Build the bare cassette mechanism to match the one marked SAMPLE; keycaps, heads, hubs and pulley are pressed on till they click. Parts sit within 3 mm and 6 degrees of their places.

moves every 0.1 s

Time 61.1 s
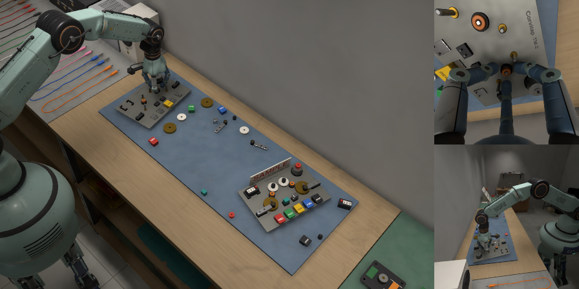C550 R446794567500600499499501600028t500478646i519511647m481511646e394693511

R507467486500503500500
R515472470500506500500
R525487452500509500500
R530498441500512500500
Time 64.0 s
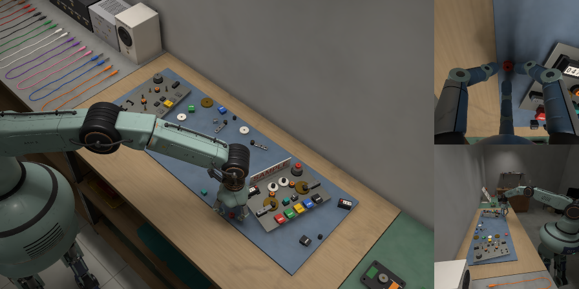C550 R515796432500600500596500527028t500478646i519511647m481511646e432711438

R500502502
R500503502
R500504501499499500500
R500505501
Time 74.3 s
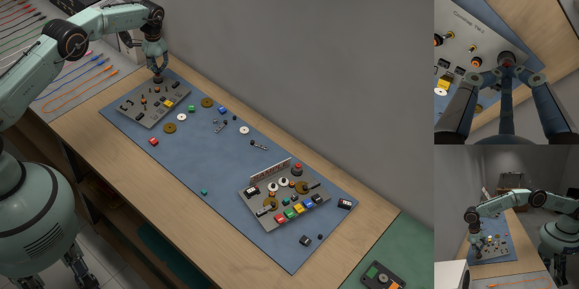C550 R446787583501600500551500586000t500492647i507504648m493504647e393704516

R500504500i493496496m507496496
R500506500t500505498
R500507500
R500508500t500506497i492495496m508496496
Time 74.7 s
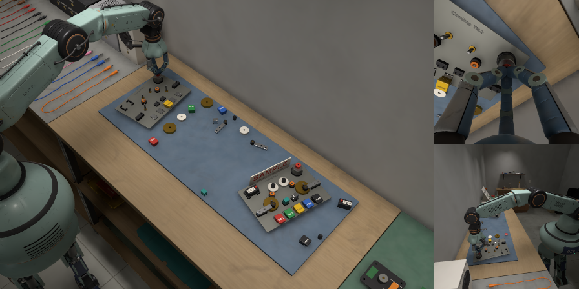C550 R446788583501600500551499586000t500492647i506503647m493504647e393704517

R500510500t500507496i491495495m509495495
R500511500
hold
R500507499
R500500499
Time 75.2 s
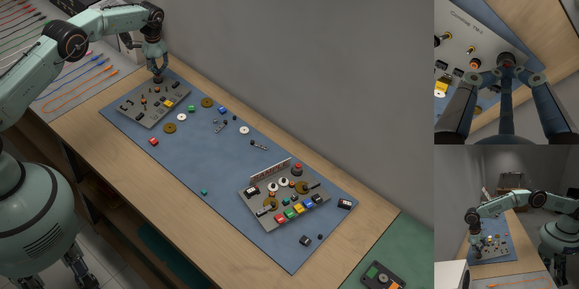C550 R446788583501600500551499586000t500492647i506503647m494503647e393704517

R500496499
Rt500508497i491494495m509495495
R500498500t500508496i489494494m510494494
Rt500509496i488493493m511494494
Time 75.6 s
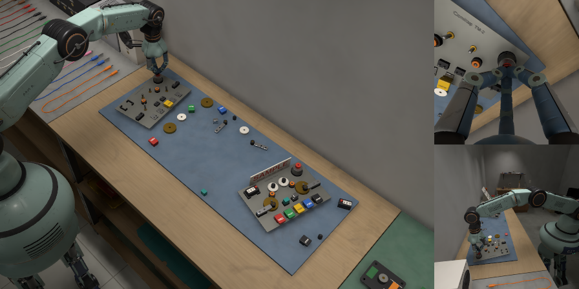C550 R446787582501600500551500586000t500493647i506503647m494503647e393704516

Rt500510495i487492492m513493493
R501497499500497500500t500507496i490494493m510495494
R504492496500493500500t500494499i503501498m497502498
R511491489500484500500t500482500i517510500m484510500
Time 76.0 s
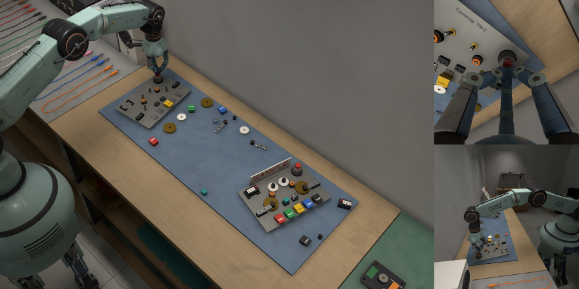C550 R446786582501600500547500588000t500492647i506503647m493503647e394703516

R520494478500471500500t500480500i521512500m479512500
R527497472500460500500t500481500
R527499471500455500500
R525500473499454500500t500495500
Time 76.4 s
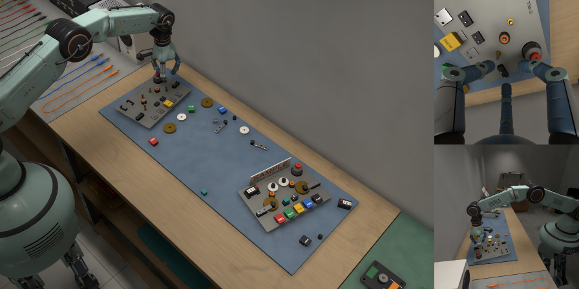C550 R456784571500600500495500600044t500470646i526515647m474515647e399699510

R524500475499454499500
R524500476500453499500
R523500476500453500500
R523501475499453500500
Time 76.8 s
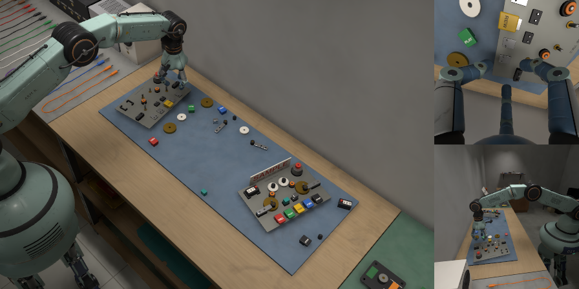C550 R467784561500600500432500573047t500468647i527515647m473515647e404699505

R524501475500454499500
R525504474500454499500
R525510473500456500500
R521516477500462500500
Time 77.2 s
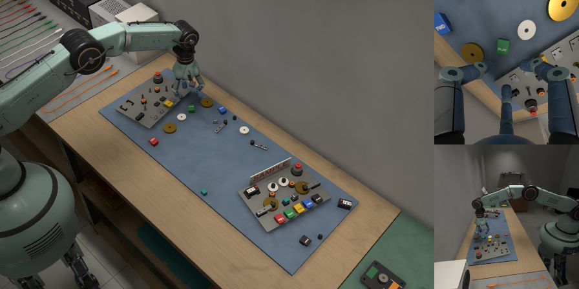C550 R476785551500600500403500522047t500468647i527515647m473515647e410702499

R512519487500475499500
R504514496500487499500
R501506499
R501501500500499500500
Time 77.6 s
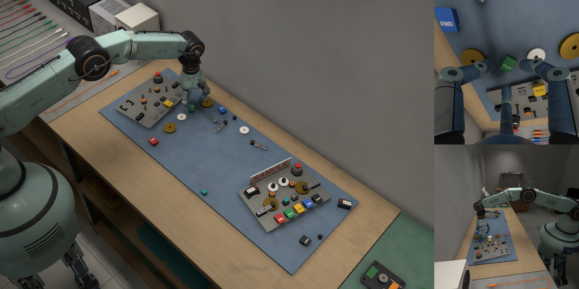C550 R480792546500600500401500489047t500468647i527515647m473515647e412705498

hold
hold
R500506500
R500513500
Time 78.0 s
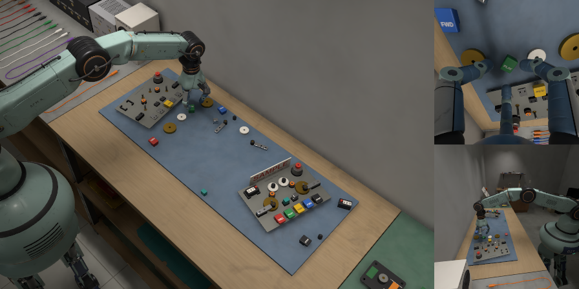C550 R481792546500600500401500489047t500468647i527515647m473515647e413706498

R500517500
R500515500500500499500
R500512500
R500508500
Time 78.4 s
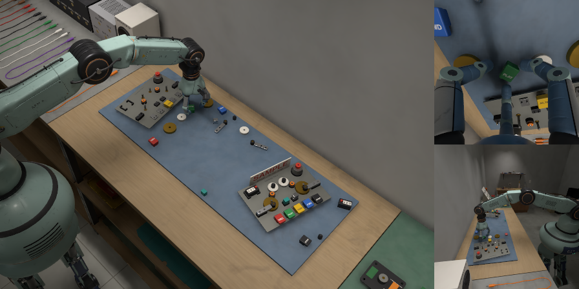C550 R481799546500600500401500489047t500468647i527515647m473515647e413709499

hold
hold
hold
R500500500t500505500i495497500m504498500
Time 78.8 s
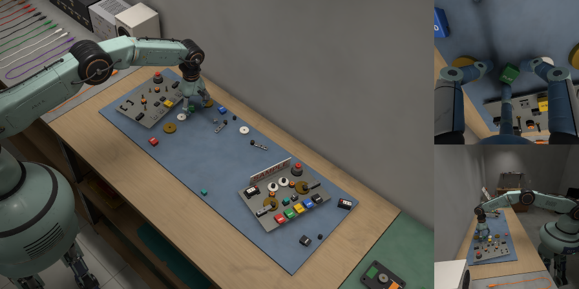C550 R481800546500600500401500489047t500468647i527515647m473515647e413709499

hold
Rt500505500i495497500m504498500
Rt500505500i495497500m504498500
Rt500505500i495497500m504498500
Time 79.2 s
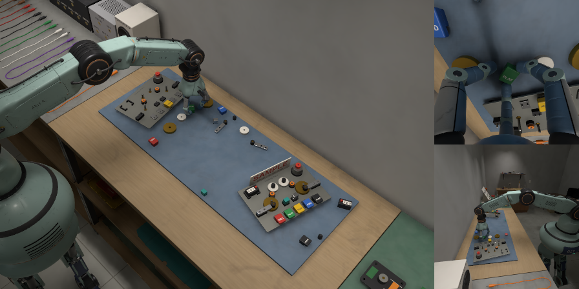C550 R481800546500600500401500489036t500474647i522512647m477513647e413709499

Rt500505500i495497500m504498500
Rt500505500i499500499m500500499
Rt500505500i500501499m500501499
Rt500505500
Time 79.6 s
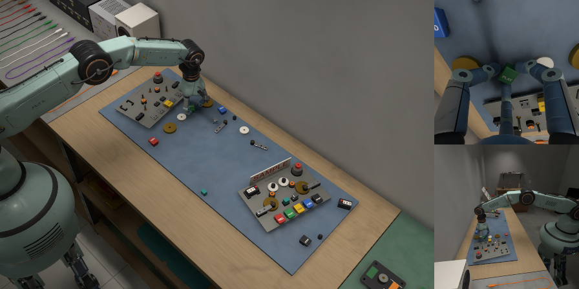C550 R481800546500600500401500489030t500481647i521511647m477513646e413709499

Rt500505500
Rt500505500m500501500
Rt500505500
Rt500505500
